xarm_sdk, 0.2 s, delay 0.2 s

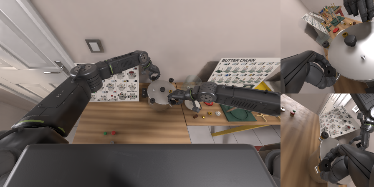R 379 -206 164, -1 -2 -100, 54 84 -2, 25, tips 11 22 104, 20 60 105, 5 59 104, -8 34 51, -17 33 47. L 573 -96 166, 0 2 -100, -17 99 2, 26, tips 15 -21 104, 20 -60 105, 5 -60 105, -8 -34 51, -18 -33 46. Base. Head 0 58. Camera 123 -2 678, 53 0 -85, 0 -100 0
right.set_servo_cartesian([378.7, -206.0, 163.5, -178.9, 0.2, 147.5])
right.set_gripper_position(267)
right.move_thumb(10.7, 21.8, 103.8)
right.move_index(20.3, 60.1, 105.1)
right.move_middle(5.1, 59.4, 104.4)
right.move_ring(-8.1, 34.0, 50.9)
right.move_little(-17.2, 32.8, 46.5)
left.set_servo_cartesian([572.5, -96.3, 165.6, 178.8, 0.2, -170.4])
left.set_gripper_position(274)
left.move_thumb(15.3, -21.4, 104.3)
left.move_index(20.2, -60.2, 105.2)
left.move_middle(5.2, -59.7, 105.1)
left.move_ring(-8.2, -33.8, 50.7)
left.move_little(-17.7, -32.8, 45.8)
base.move(0.0, 0.0, 0.0)
head.move(-0.1, 58.0)

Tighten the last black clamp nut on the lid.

right.set_servo_cartesian([379.6, -204.7, 164.5, -179.9, 0.1, 162.0])
right.set_gripper_position(320)
right.move_thumb(11.5, 18.8, 104.1)
right.move_index(20.2, 63.4, 105.1)
right.move_middle(5.8, 62.0, 104.6)
right.move_ring(-8.1, 34.1, 52.3)
right.move_little(-17.2, 32.8, 47.8)
left.set_servo_cartesian([572.4, -96.9, 166.0, 179.6, 0.0, -155.5])
left.set_gripper_position(324)
left.move_thumb(14.1, -20.4, 104.0)
left.move_index(19.6, -63.5, 105.1)
left.move_middle(5.2, -63.3, 105.0)
left.move_ring(-8.2, -34.0, 52.2)
left.move_little(-17.6, -32.9, 46.9)
base.move(0.1, 0.0, 0.0)
